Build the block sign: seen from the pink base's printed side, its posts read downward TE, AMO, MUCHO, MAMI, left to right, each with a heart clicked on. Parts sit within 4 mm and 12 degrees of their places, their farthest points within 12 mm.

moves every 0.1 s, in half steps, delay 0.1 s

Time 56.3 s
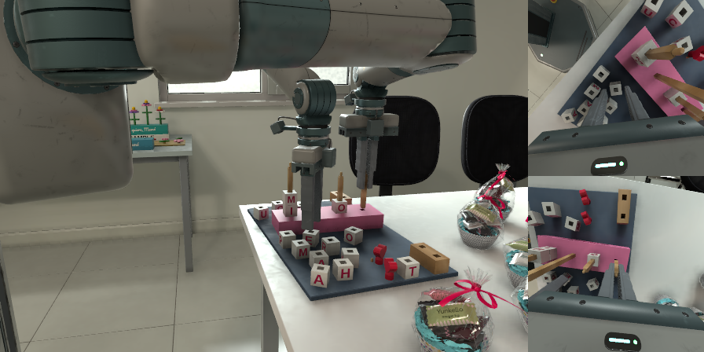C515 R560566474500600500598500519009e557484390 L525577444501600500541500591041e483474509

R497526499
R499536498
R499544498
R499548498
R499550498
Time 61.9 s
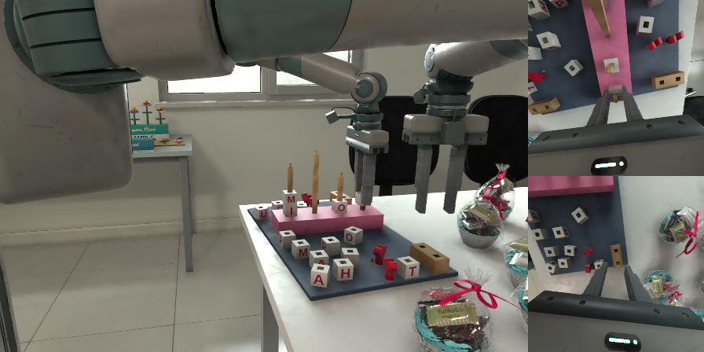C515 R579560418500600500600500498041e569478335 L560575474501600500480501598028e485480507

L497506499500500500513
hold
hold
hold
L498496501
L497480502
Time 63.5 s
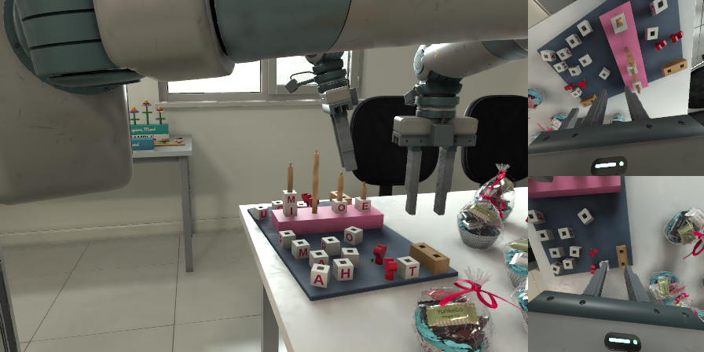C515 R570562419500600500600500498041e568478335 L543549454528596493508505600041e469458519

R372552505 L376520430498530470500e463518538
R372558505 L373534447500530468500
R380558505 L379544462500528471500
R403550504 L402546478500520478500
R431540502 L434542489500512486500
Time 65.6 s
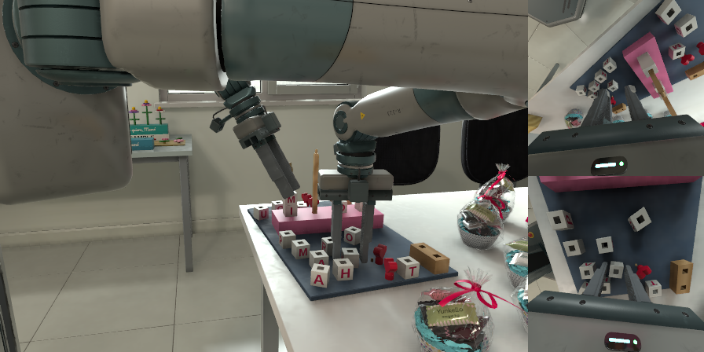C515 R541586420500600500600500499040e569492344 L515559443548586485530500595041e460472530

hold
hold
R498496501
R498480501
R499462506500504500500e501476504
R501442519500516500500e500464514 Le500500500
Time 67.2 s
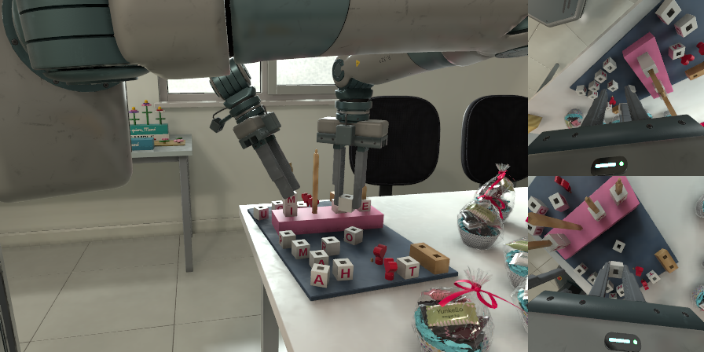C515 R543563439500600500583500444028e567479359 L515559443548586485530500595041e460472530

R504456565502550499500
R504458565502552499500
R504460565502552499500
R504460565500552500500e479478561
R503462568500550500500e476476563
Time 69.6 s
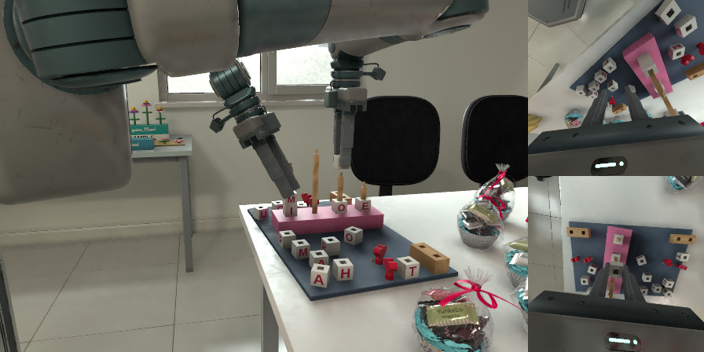C515 R545550471500600501520501402028e557472387 L515559443548586485530500595041e460472530

R499520498 L515508444e556512459
R499524498 L522520419e581522437
R499532498 L524530398
R499542498 L526538387
R499558498 L529544383
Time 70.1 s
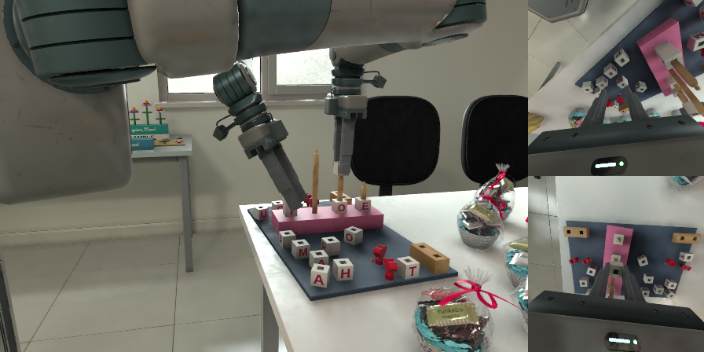C515 R545555471499600500519500402028e558475387 L519562430548586485530500595041e472475521

R499570498 L528548386e587558396
R497570499 L526548390e576554399
R497560499 L523546399
R497538499500500500500 L518538420
R497524499 L511532446
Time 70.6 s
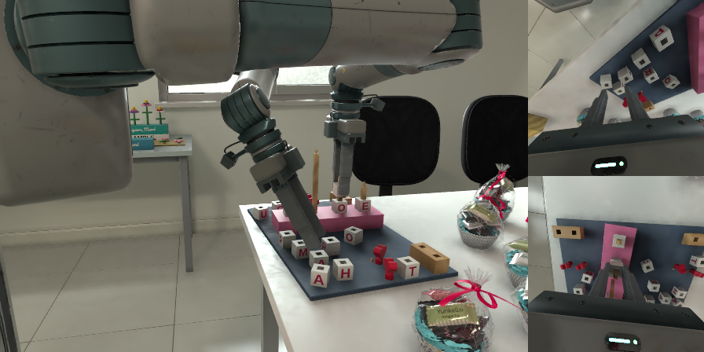C515 R545569471499600500519501402028e558484388 L525573406548587485530500595041e492488496

R497512499 L507518471
R497506499500500500513
hold
hold
hold
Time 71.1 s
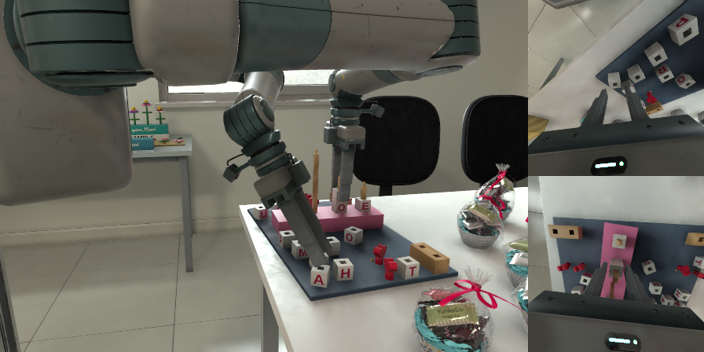C515 R545571471498600500519501402041e558485388 L526576403548586485530500595041e494491493

R499496498
R499480498
R499458498
R497426499
R497402499
R498400494
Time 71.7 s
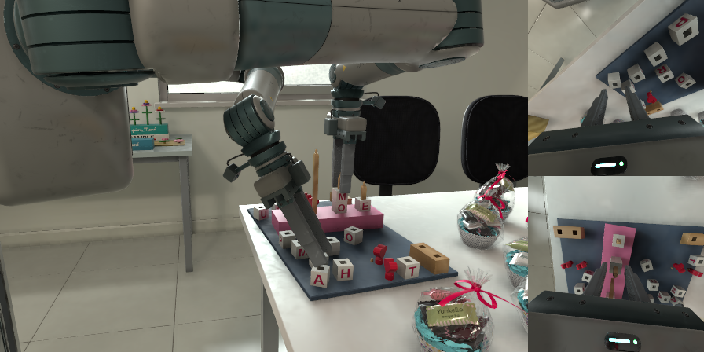C515 R545561471498600501519501402041e558479388 L526576403548586485530500595041e494491493

R505418482
R514452454500498500500 L497500499
R524482425500496500500
R530512396500494500500
R536530383500494500500
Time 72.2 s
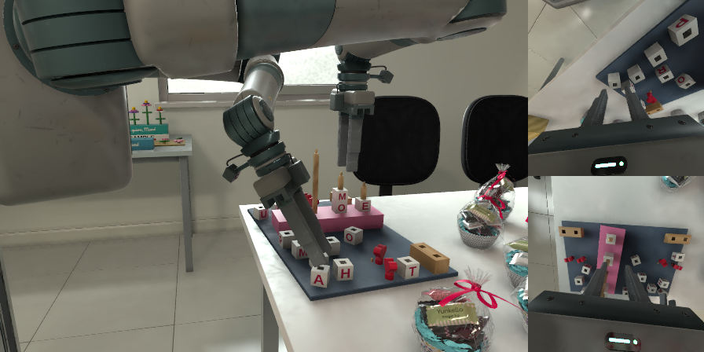C515 R549552461499600501521501402041e562474377 L526576403548586485530500595041e494491493

R537542377499494498500e533516390
R537548377497494499500
R536552380497494499500
R535556381498494501500
R535558381500492500500
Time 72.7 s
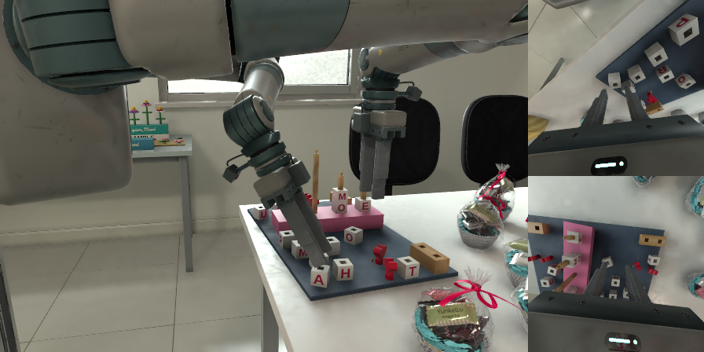C515 R557562436499600500525501403041e568478353 L526576403548586485530500595041e494491493

R535558381
R534560387499494498500
R532558395499494498500e498526409
R524550418
R516538443
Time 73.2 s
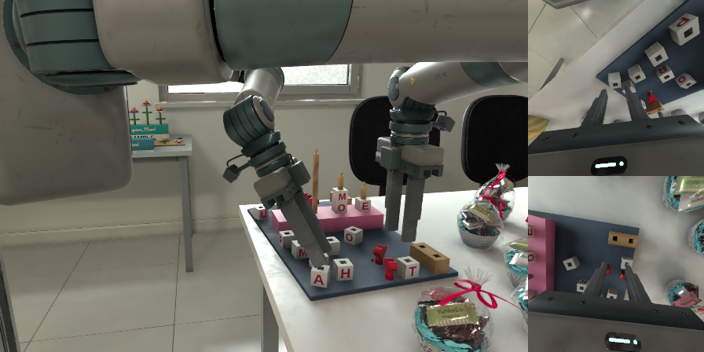C515 R565574414500600500529501404041e569484332 L526576403548586485530500595041e494491493

R507522468
hold
hold
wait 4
R495496503
hold
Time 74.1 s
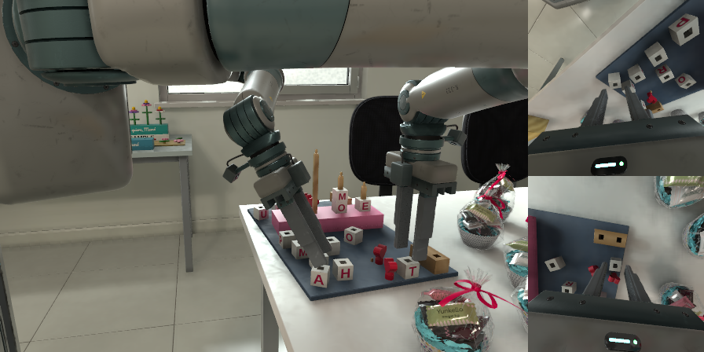C515 R566577410500600500529500404041e568485328 L526576403548586485530500595041e494491493

hold
hold
R498498501
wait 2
L498510501
L497524499
L497544499
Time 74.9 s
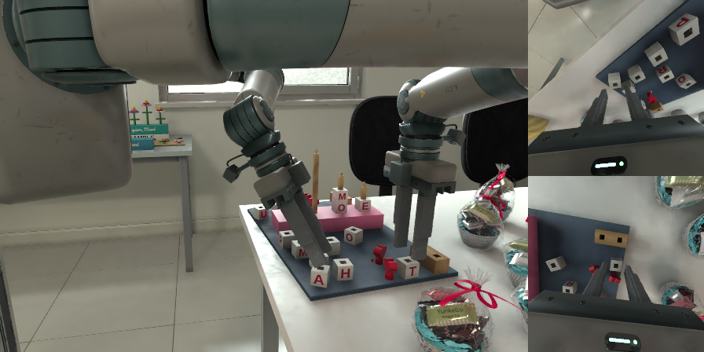C515 R566577410500600500529500404041e568485329 L526577403548586485530500595041e494492493

L497554499e498542497
L498546501500500500500
L498528501
L498510501
hold
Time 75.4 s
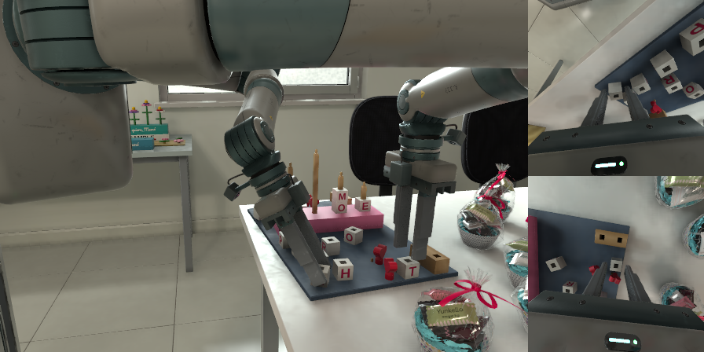C515 R566577410500600500529500404041e568485329 L526585403548587485530500595041e494498492

hold
L497500499500500500460
hold
hold
hold
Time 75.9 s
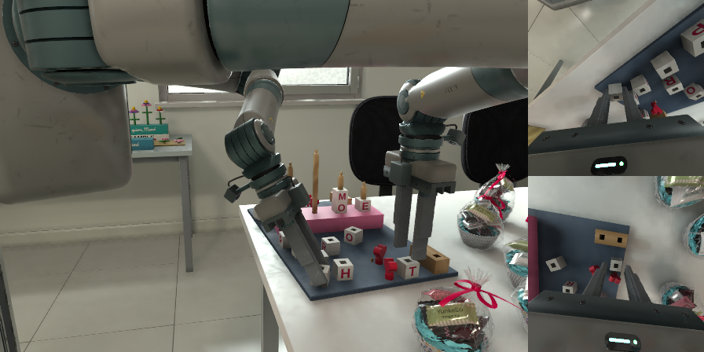C515 R566577410500600500529500404041e568485329 L526586403548587485530500595028e494499492

L498496501
L497482502
L498464504
L504434519500494500500
L510410539501488502500
Re501502502 L518400565501482502500e477410548
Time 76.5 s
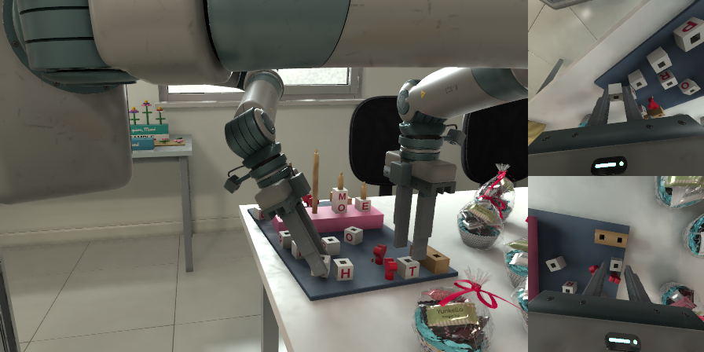C515 R566577410500600500529500404041e568485329 L527577405548587486528500596028e493492495

L524402588501478502500e465408558
L530412603501474502500e455416568
L532422614501474502500e445424572
L534430620501474502500
L536436623501474502500
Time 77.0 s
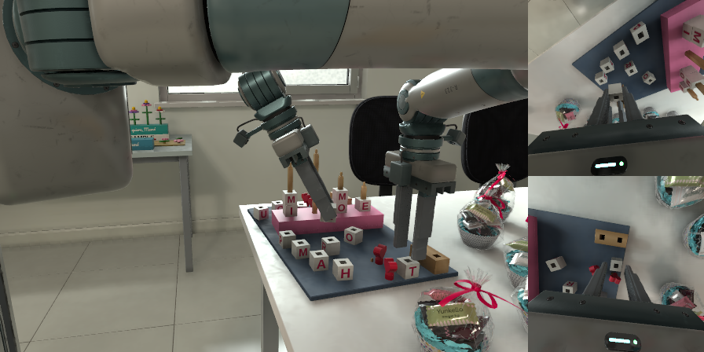C515 R566577410500600500529500404041e568485329 L533560426548588495511500599028e484475508

L536442626500472500500
L537448628502472499500
L538454632502472499500e436470559
L538460632503474498500e438476555
L538470632501474497500e443484547
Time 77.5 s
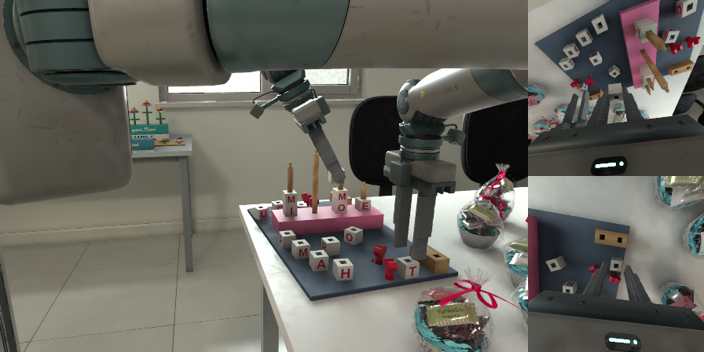C515 R566577410500600500529500404041e568485329 L541549452548588504492499600028e470467521

L535482624501478497500
L528498600501484497500
L519510570502490499500
L508514536
hold
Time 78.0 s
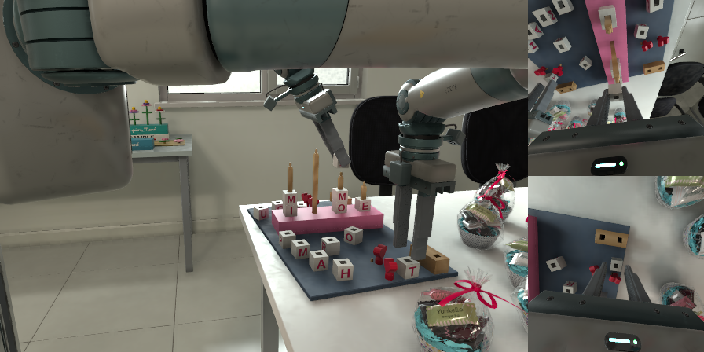C515 R566577410500600500529500404041e568485329 L546549471548587510481499598028e462468528

L499500503
hold
hold
R498508501 L499508498
R498522501500498500500 L499518498501500497500
R497540499 L499530498
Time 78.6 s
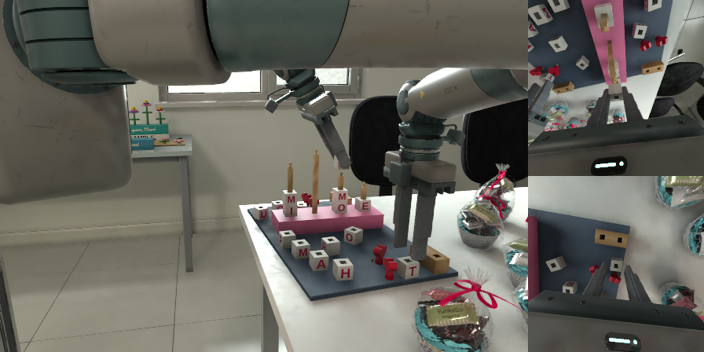C515 R566578410500600500530500404041e568486329 L547550471548587510481499598028e462469528

R499550498 L497538499
R499542498 L497548499
R497528499500500500460 L496554501e509538499
L496550501e511532495
L498534501
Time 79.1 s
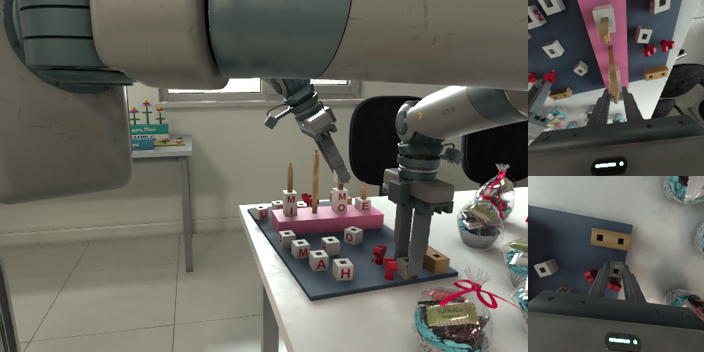C515 R566585410499600500530500405028e568490330 L547560471549587511481499598028e464476528

R497500499 L498520501
R497496499 L498508501500500500513
R498484501
R497466507 L497498499
R496444529499502498500 L499482498
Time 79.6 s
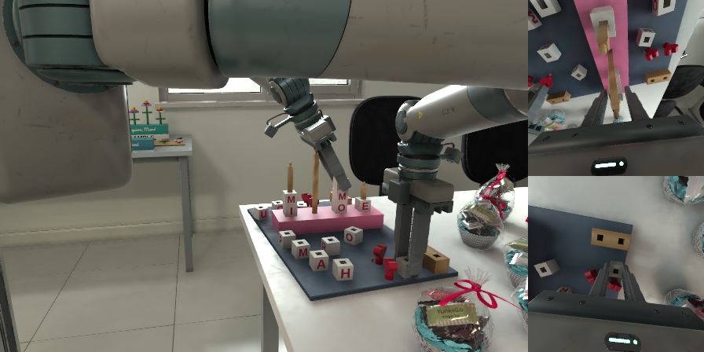C515 R566584411499600500530500405028e568490330 L547563472549587511480499598041e464477528

R492430559499504498500 L498462497
R489426590e504462587 L495430493e496482498
R488432610500506500500e501464607 L491408487e494438495
R489438622500506500500 L483406465
R488442627500506500500 L475420439
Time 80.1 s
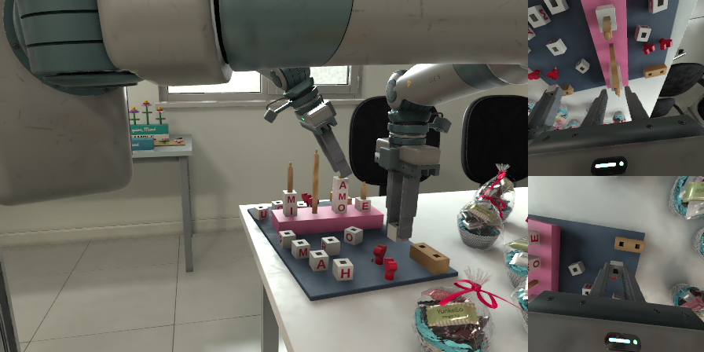C515 R564571428500600499527499404028e569482346 L546550470549586511480499598041e463469527

R487448628502506499500 L464462409
R488454630502506499500 L458498390498500501495
R487456633502506499500 L456532384e570516439
R487460633500506500500 L456552384
R488462630502506499500 L457564389
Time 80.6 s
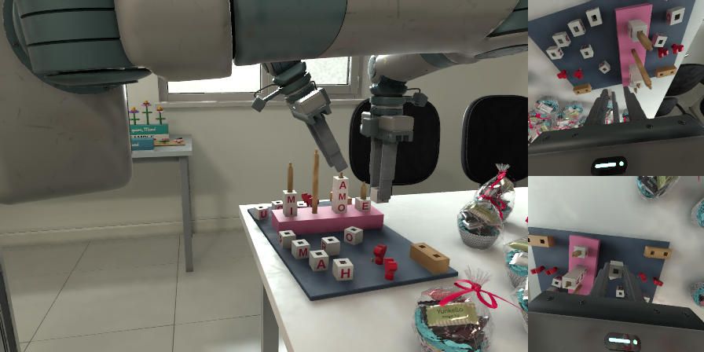C515 R562561455499600499523499403028e564479371 L539549449549587510480499598036e475467517

R488466623501506497500 L457572391499498498500
R491476599 L459578395
R491488572 L460582396e568576419
R495494538e480508538 L462582402e561576416
R497498517e490504521 L465578410e555574421
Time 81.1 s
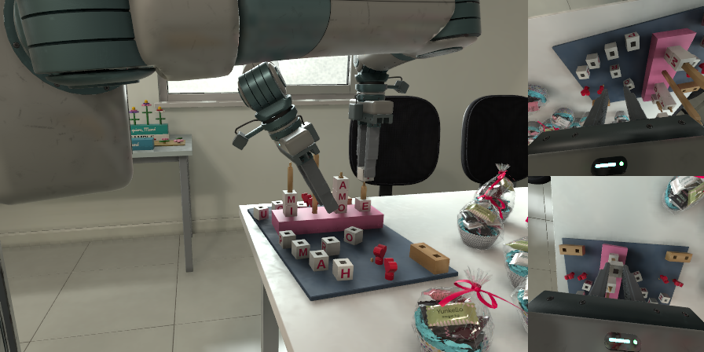C515 R560557474500600499521499402028e556479390 L531565427549586510479500598036e490481500

Re496500508 L473566429e537562438
L480548450
L489530474
hold
hold
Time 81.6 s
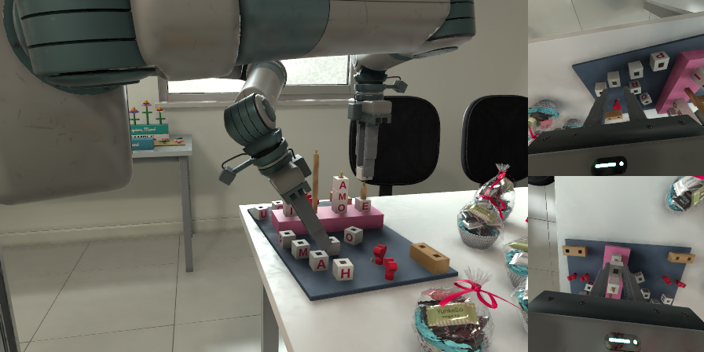C515 R560557475500600499521499402028e556478391 L527575417549586511479500598036e496490490

hold
L497498499
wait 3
R498498497
hold
hold
R499498498
hold
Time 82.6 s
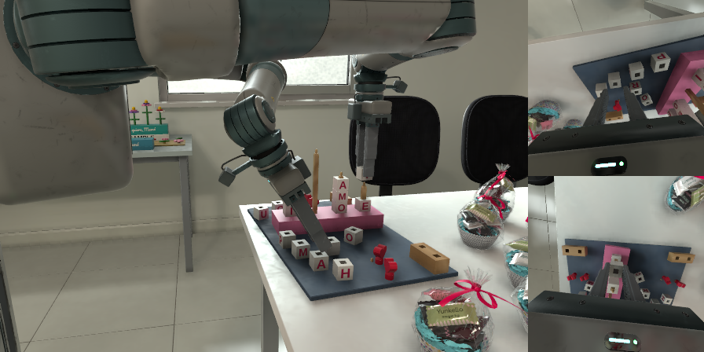C515 R560557474500600499521499402028e556478390 L527575417549586510480500598036e495490490

hold
R499508498499502503500 L497510499
R500516500 L497524499
R500528500 L497546499
R500536500 L499558498
R497546499 L499548498
R496554498 L497530499500500500464
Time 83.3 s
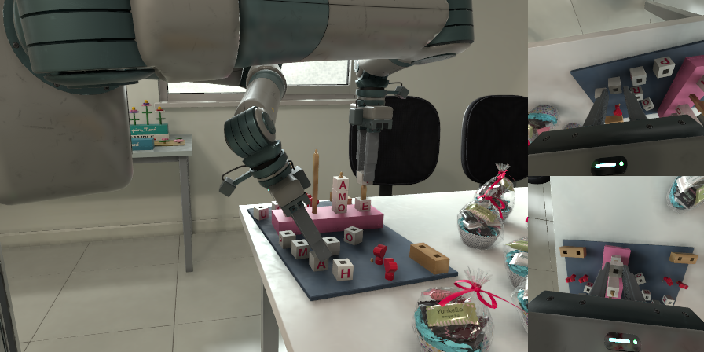C515 R561562474499600499520499402028e556482391 L527583417549587510479500598036e495497490

R496546498
R499534498
L497502499
R498508501500500500513 L497498499
L497486499e501482504
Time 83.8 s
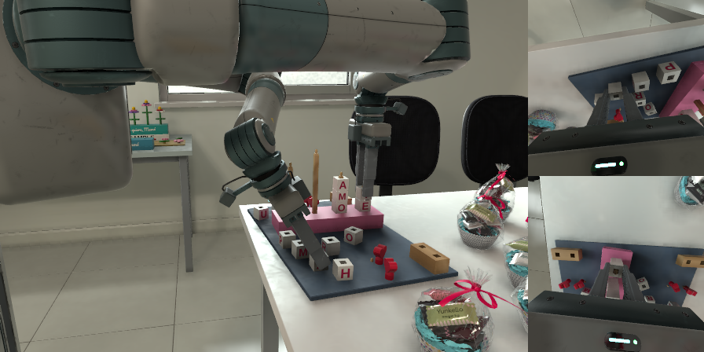C515 R561570474499600499520499402028e556486391 L527585417549586510479500598028e495498489

R497498499 L495470503
R497484499 L494440519
R498466497 L488418540
R493444490 L484404562
R488430479 L480402577e451410587
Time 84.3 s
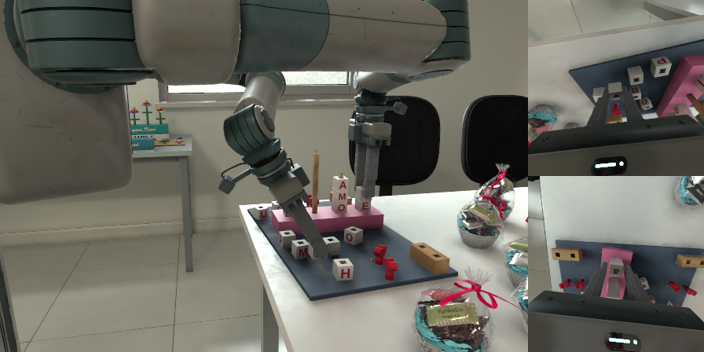C515 R561567474499600499520499402041e556484391 L526576421549586510479500598028e493489495

R476428451 L478404588e438408594
R464438423 L476406592500502500500e425410598
R452456399 L475410595e413420599
R448472390 L475414597e401426603
R448496390 L476418602e391432599
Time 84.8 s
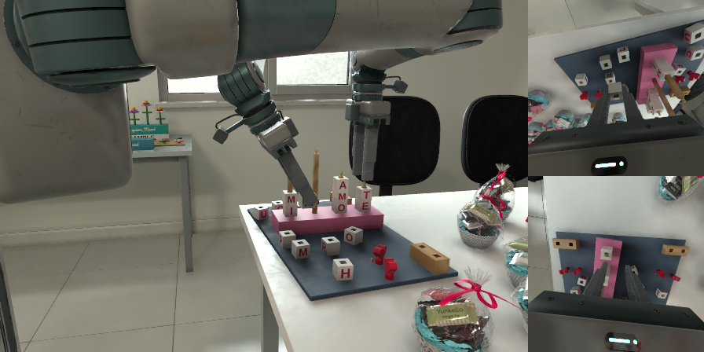C515 R555555462500600499520499402041e562475376 L522556439549586509481501598028e477471515

R454514398 L475422605500500500500e382438593
R465530425 L475430605e378448587
R477534453 L476444599e380464580
R487526477 L480468580e406484560
L485492556e436502542
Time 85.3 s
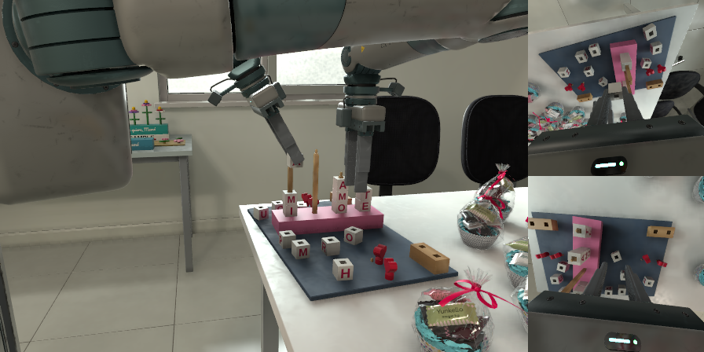C515 R548558446499600499520499402041e566476365 L517543458549587509481501598028e458461529

L492504530e467506523
hold
hold
hold
hold
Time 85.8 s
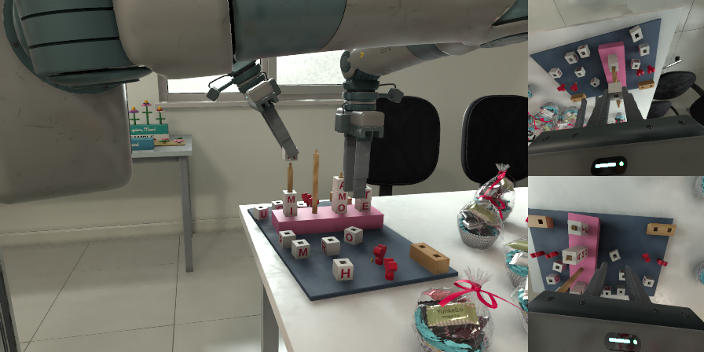C515 R547560445499600499520499402041e566477364 L516542466549587509481501598028e449461534

hold
hold
hold
L501498497
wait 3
R499504498504494495500 L499508498502502499500
R500512500507486493500 L501518497
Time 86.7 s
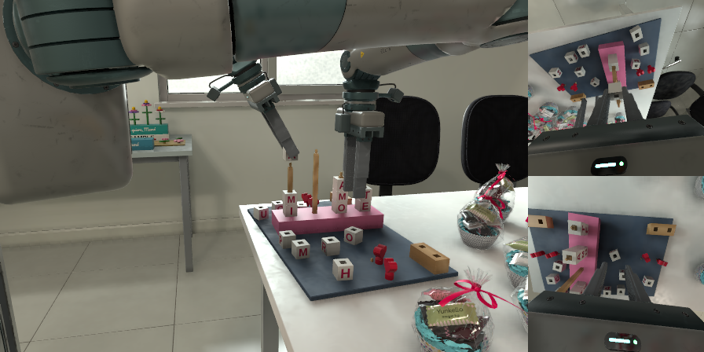C515 R547560445499600499520499402041e566477364 L516543466549586509481501598028e450461534

R503522501513478486500 L499530498
R506530501515472483500 L501538497502500499500
R504534502514466478500 L499550498
R504534502513464476500 L498562497
R503534505513464476500 L499568498e514556503
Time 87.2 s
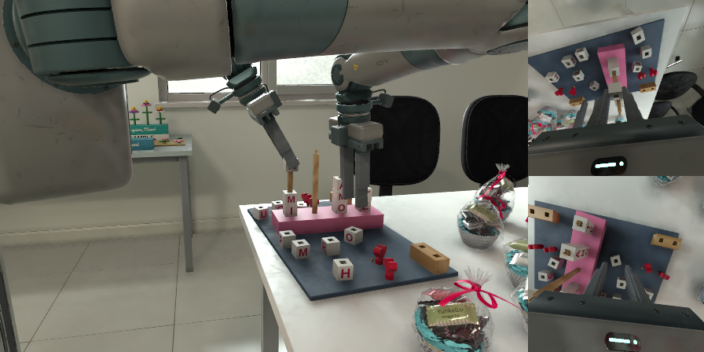C515 R548566446511599509539504408041e567479361 L516551466550586510481500598028e452469534

R503534505512466475500 L499568498e513556501
R505532504512466475500 L499554498e508544502
R503532505511466473500 L498536497e506534501
R502530503510470476500 L499518498e503516501
R499528503508476480500 L499508498500500500513
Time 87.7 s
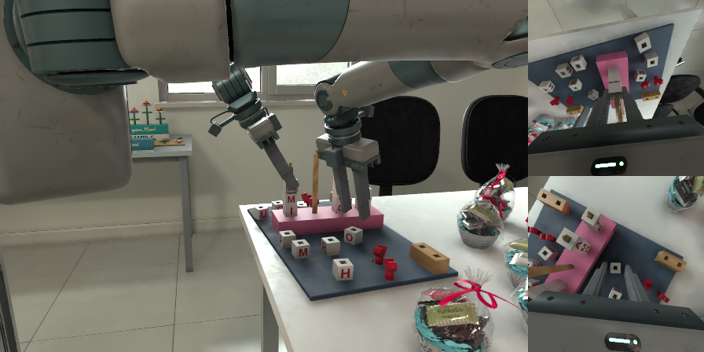C515 R549573447523595520559502419041e567482360 L516562466550586510481500598028e454477534

R500518500 L499502498
R500510500503492493500
hold
L497494499
L497480499
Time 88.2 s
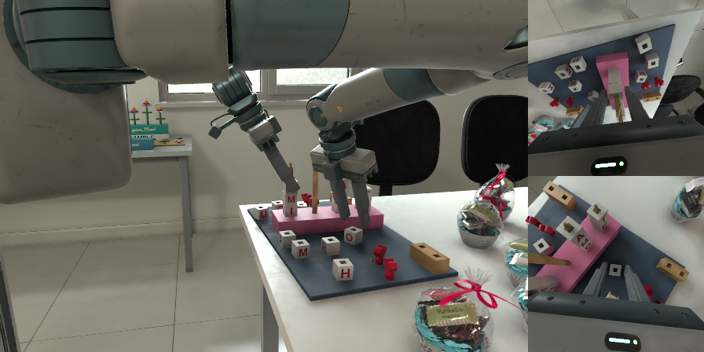C515 R550576447528593525566500425041e567485359 L516562466550586510481500598041e455477534

L497462499500502500500
L499434498502508503500
L496412498506516508500
L497402499512524514500e480392489
L498406504515532519500
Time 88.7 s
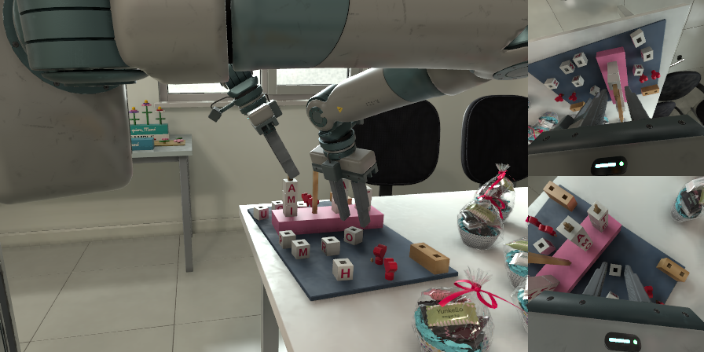C515 R550576447528593525566500425041e567485359 L516550466547588509489497599041e452465534

L501420516515536521500
L508436529515536521500
L515468546512538521500
L518502558512540521489
R499498498 L521530566510542522500
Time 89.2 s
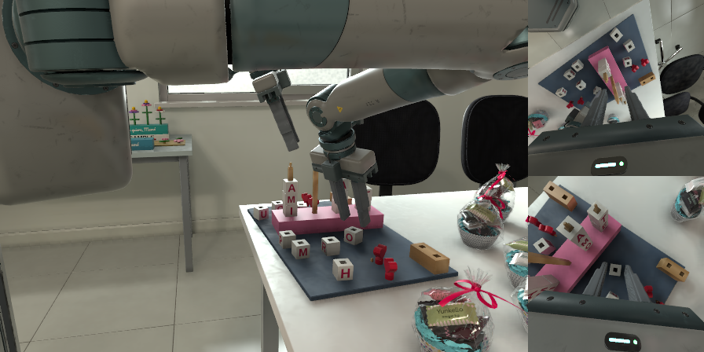C515 R550576447528593525566500425041e567485359 L518539472536593506516487598030e445452533

L521546566510542522500
L520554561510542522500
L519558560509542520500e512530504
L518558558508542519500
L517560556508544519500
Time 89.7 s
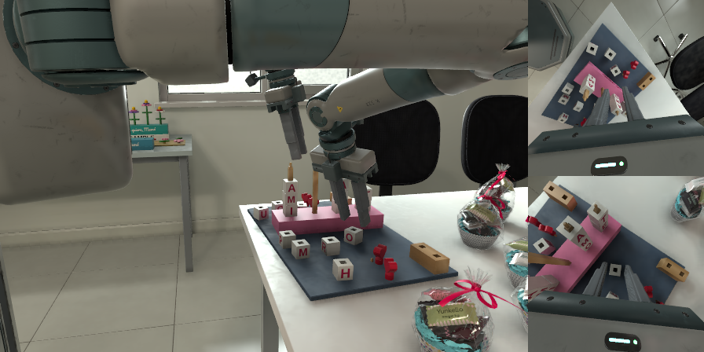C515 R550576447528593525566500425041e567485359 L522550486522597504546486588030e445458535

L518562554506544520500
L518562554505544518500
L518562554504544519500
L518562554501544519500
L518564554501544519500
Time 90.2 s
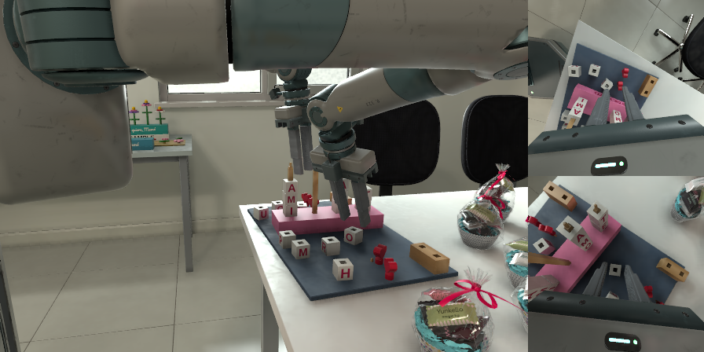C515 R550576447528593525566500425041e567485359 L526563497509600501572493569030e450467535

L516564552500540517500
L512558543501530512500e529544490
L509548530500520507500e525536490
L504530517e513518494
Re499494506 Le511512495
